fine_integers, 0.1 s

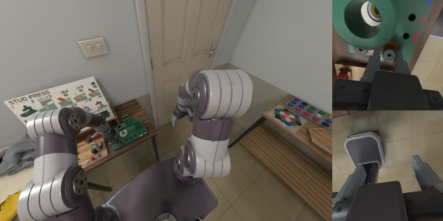R 275 -310 195, 0 0 -100, 0 -100 0, 94. L 468 98 33, 0 0 -100, -100 0 0, 29. Base. Camera 6 -42 737, 55 -33 -77, -52 -86 0
27506,-30970,19505,-31394,-3,11,9400,46755,9798,3288,22243,-22149,-42,2908,0,0,0

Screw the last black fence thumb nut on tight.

27603,-30863,19509,-31409,-1,10,9400,46210,10158,3295,22280,-22181,35,2850,5,2,-2
